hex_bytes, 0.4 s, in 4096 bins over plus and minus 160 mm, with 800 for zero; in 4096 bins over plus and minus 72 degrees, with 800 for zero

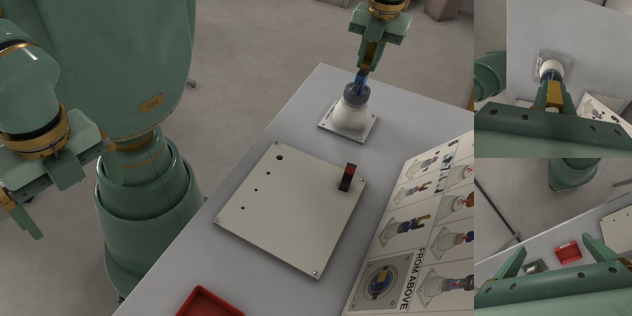R -215 409 287, 0 100 0, 70 0 71, 110. L 297 476 717, 0 100 0, 85 0 -52, 20. Base. Camera 635, 0 74 67, 100 0 0

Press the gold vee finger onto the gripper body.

80080080080080080000080080081A800800800B76800800800
